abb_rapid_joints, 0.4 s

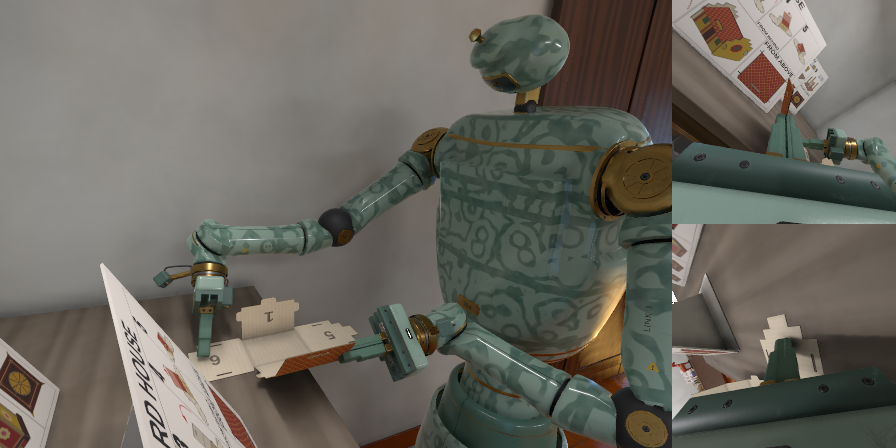R joints 59 6 -14 47 81 -96 -143, 661 -110 796, 16 63 -76, -1 -77 -64, 0. L joints 28 24 -74 113 -37 -93 -30, 472 71 860, 100 3 0, 3 -80 60, 0. Torso joints 266. Base. Camera 730 527 1205, -43 -87 -26, -90 43 7
T_ROB_R: MoveAbsJ [59.4,5.6,-13.9,47.0,81.1,-95.8,-142.6], vmax, fine, tool0;
T_ROB_R: g_MoveTo 0.0;
T_ROB_L: MoveAbsJ [28.3,23.8,-74.1,113.3,-37.4,-93.2,-29.7], vmax, fine, tool0;
T_ROB_L: g_MoveTo 0.5;
Set_torso [266.1];
Set_base [0.0,0.0,0.0];

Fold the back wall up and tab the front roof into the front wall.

T_ROB_R: MoveAbsJ [59.4,5.4,-14.0,46.4,80.7,-95.4,-143.0], vmax, fine, tool0;
T_ROB_L: MoveAbsJ [34.1,19.2,-78.0,114.2,-30.8,-101.0,-56.5], vmax, fine, tool0;
T_ROB_L: g_MoveTo 0.0;
